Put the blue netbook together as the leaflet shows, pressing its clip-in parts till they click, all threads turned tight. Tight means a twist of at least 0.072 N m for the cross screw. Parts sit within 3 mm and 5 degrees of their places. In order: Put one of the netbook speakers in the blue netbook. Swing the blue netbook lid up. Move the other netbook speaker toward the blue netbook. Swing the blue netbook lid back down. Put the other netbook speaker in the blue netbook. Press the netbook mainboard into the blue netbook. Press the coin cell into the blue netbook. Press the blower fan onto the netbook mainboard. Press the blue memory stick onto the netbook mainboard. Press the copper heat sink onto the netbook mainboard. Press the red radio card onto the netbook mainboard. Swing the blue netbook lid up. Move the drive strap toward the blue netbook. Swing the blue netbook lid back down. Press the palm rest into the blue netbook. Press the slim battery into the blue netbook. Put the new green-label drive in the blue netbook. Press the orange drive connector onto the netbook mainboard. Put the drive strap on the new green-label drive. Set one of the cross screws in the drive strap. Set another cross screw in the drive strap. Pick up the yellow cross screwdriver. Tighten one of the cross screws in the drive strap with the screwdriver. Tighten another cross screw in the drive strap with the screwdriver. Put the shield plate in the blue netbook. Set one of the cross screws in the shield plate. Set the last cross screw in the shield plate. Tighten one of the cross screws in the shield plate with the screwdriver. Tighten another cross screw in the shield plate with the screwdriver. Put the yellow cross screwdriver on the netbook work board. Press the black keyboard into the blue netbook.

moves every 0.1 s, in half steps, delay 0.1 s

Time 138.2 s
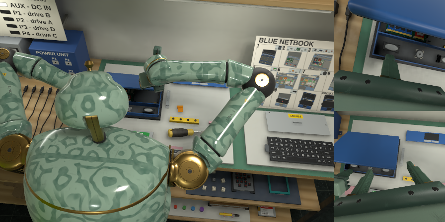C553 R493705431496584554599495514084e565650392 L444741429503591540600500493000e375669421

R490536482507530508500
R495552491503516503500
R497562499
R500554508
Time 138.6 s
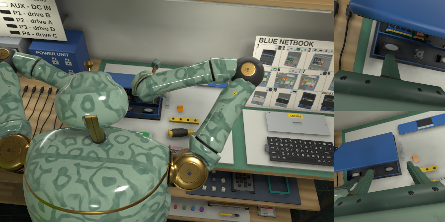C553 R491714428505581558600499494084e558648397 L444741429503591540600500493000e375669421

R501536516
R502518520
R502506518
R502500512
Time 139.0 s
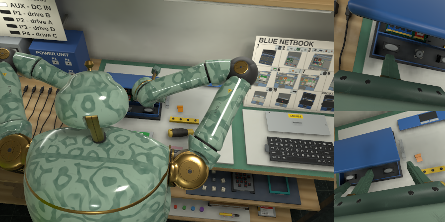C553 R492721432504581558600499494084e558653400 L444741429503591540600500493000e375669421

hold
hold
R499498498500500500460
R499498498500500500460
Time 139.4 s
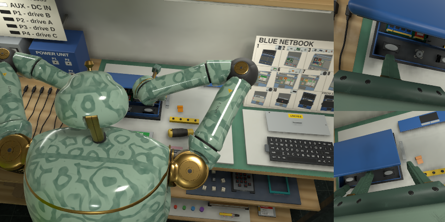C553 R492721433504581558600499494084e558653400 L444741429503591540600500493000e375669421

R500498500500500500460
R500498500500500500460
R499500498500500500471
hold
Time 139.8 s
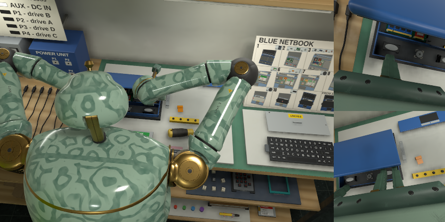C553 R492721433504581558600499494000e558653400 L444741429503591540600500493000e375669421

hold
R500496500
R501494504
R501488510499500503500
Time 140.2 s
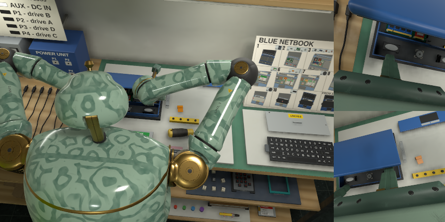C553 R492720433504581558600499494000e558653400 L444741429503591540600500493000e375669421

R501482516495500504500
R501470525490500503500
R502456535488500502500
R502450547487500500500
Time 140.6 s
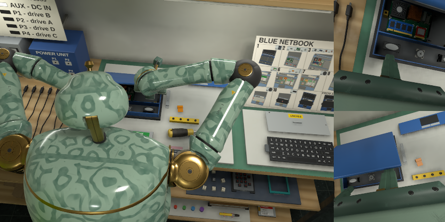C553 R492714438503585552600501494000e561653398 L444741429503591541600500493000e375669421

R503448558487500500500
R504450566492500500500
R505454570
R506458572e484508515
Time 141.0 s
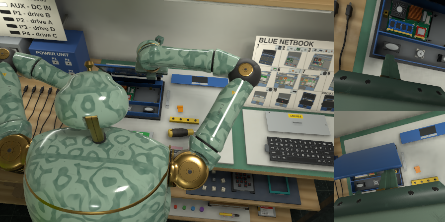C553 R493705449503588547600500494000e559652398 L444741429503591540600500493000e375669421

R506464574e481514520
R505470576
R505476578504500501500
R507486582510502499500
